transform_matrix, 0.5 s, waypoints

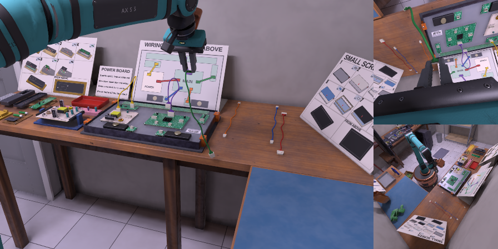R 728 -108 1089, 42 6 -91, -15 99 0, 16. Base. Camera -105 -508 1347, 81 40 -44, 44 -90 -1
matrix: -0.898 -0.145 0.416 0.728 -0.133 0.989 0.059 -0.108 -0.420 -0.002 -0.908 1.089; gripper: 0.016
base: 0.000 0.000 0.000

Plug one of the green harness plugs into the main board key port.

matrix: -0.984 -0.144 0.107 0.733 -0.144 0.990 0.015 -0.033 -0.108 -0.001 -0.994 0.968; gripper: 0.000
base: 0.000 0.000 0.001
